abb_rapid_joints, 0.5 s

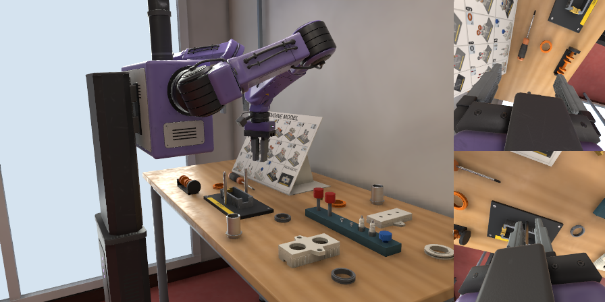R joints 114 19 65 117 -54 -77 82, 362 -6 148, -1 1 -100, 49 -87 -1, 21. L joints 128 60 73 128 -29 -112 19, 375 193 298, 0 0 -100, -99 -13 0, 94. Torso joints 791. Base. Camera -265 -1071 416, 42 89 -19, 90 -44 -4
T_ROB_R: MoveAbsJ [113.6,19.0,65.0,116.8,-54.3,-77.0,82.2], vmax, fine, tool0;
T_ROB_R: g_MoveTo 21.3;
T_ROB_L: MoveAbsJ [128.1,60.5,72.8,127.6,-29.2,-112.1,18.6], vmax, fine, tool0;
T_ROB_L: g_MoveTo 94.0;
Set_torso [790.8];
Set_base [0.0,0.0,0.0];

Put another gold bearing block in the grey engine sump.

T_ROB_R: MoveAbsJ [98.4,28.1,70.7,93.4,-57.1,-88.9,15.7], vmax, fine, tool0;
T_ROB_L: MoveAbsJ [128.0,60.5,72.8,127.5,-29.3,-112.1,18.5], vmax, fine, tool0;
Set_base [-0.2,0.0,0.0];
